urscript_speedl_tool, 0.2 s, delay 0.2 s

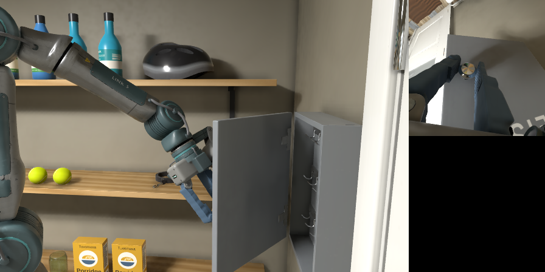R 43 283 697, 55 81 -18, 68 -32 66, 34. Camera 378, 0 16 99, 100 0 0

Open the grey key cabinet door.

speedl(in_tool([0.145, 0.028, -0.077, 0.32, -0.27, 0.59]), a=5)
rq_move(215)
